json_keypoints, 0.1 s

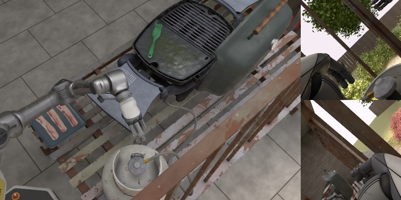R 482 -45 675, 0 100 -7, 100 0 0, 104, tips 9 -10 133, 25 112 135, 7 113 135, -11 113 131. L 640 303 532, 40 -44 -80, -35 74 -58, 65, tips 12 -11 134, 25 -92 135, 7 -92 135, -11 -44 72. Camera 659 -199 1747, 1 48 -88, 100 7 6
{"right": {"points": [482.0, -164.9, 682.9, 420.5, -45.0, 675.1, 544.2, -45.4, 674.8], "thumb": [8.8, -9.9, 133.1], "index": [24.9, 112.2, 134.9], "middle": [6.5, 112.7, 135.4], "ring": [-11.4, 113.1, 131.4]}, "left": {"points": [591.2, 356.0, 628.2, 624.8, 334.5, 507.3, 654.3, 272.0, 556.3], "thumb": [12.1, -10.9, 133.8], "index": [25.4, -91.8, 135.4], "middle": [6.5, -91.8, 135.2], "ring": [-10.8, -43.6, 71.8]}}

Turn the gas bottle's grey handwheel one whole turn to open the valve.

{"right": {"points": [482.1, -164.9, 682.8, 420.6, -44.9, 675.1, 544.3, -45.3, 674.7]}, "left": {"points": [592.6, 393.5, 614.6, 623.3, 353.2, 498.4, 655.2, 301.5, 553.7], "thumb": [12.0, -14.5, 133.8], "index": [25.4, -88.1, 135.4], "middle": [7.0, -88.6, 135.2], "ring": [-10.8, -43.6, 70.7]}}
